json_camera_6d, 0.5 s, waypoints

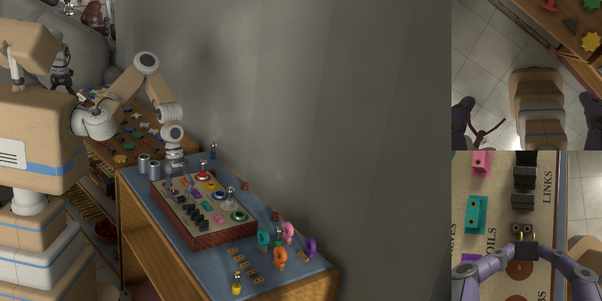R -161 168 1782, 12 98 16, -86 19 -47, 24, tips 0 -21 146, 0 20 146. L -676 -183 2066, -6 89 46, 97 16 -18, 126, tips 0 75 146, 0 -74 147. Base. Camera 1079, 6 -89 -46
{"right": {"position": [-0.161, 0.168, 1.782], "rotation": [0.491, 0.085, -0.867, -0.863, 0.185, -0.471], "gripper": 0.024, "thumb": [0.000, -0.021, 0.146], "index": [0.000, 0.020, 0.146]}, "left": {"position": [-0.676, -0.183, 2.066], "rotation": [0.228, -0.433, 0.872, 0.972, 0.159, -0.175], "gripper": 0.126, "thumb": [0.000, 0.075, 0.146], "index": [0.000, -0.074, 0.147]}, "base": [0.000, 0.000, 0.000]}

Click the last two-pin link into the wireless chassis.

{"right": {"position": [-0.156, 0.161, 1.780], "rotation": [0.488, 0.439, -0.754, -0.870, 0.176, -0.461], "gripper": 0.009, "thumb": [0.000, -0.006, 0.141], "index": [0.000, -0.002, 0.138]}, "left": {"position": [-0.676, -0.184, 2.066], "rotation": [0.228, -0.434, 0.872, 0.972, 0.158, -0.176], "gripper": 0.126, "thumb": [0.000, 0.075, 0.146], "index": [0.000, -0.074, 0.147]}, "base": [0.000, 0.000, 0.000]}
